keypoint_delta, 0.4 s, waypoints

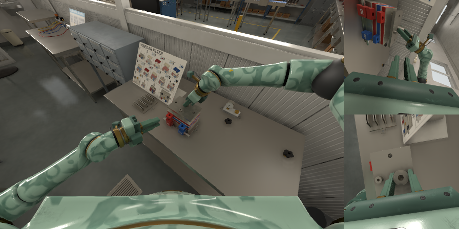R 81 443 425, -36 90 26, 59 0 81, 32. L -64 380 256, 81 18 56, 9 -98 18, 13. Base. Head 0 52. Camera 592, 0 79 61, 100 0 0

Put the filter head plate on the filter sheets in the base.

R501506500504499506492500489 L500500499500499500500499500 B500500500
